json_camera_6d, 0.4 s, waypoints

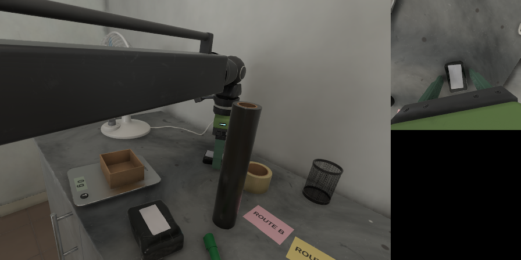R 68 82 638, -9 91 40, 17 -38 91, 76. Camera 327, 11 -92 -38
{"arm": {"position": [0.068, 0.082, 0.638], "rotation": [-0.982, -0.146, 0.118, 0.167, -0.385, 0.908], "gripper": 0.076}}

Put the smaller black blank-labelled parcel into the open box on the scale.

{"arm": {"position": [0.067, 0.082, 0.639], "rotation": [-0.963, -0.179, 0.202, 0.256, -0.369, 0.894], "gripper": 0.026}}
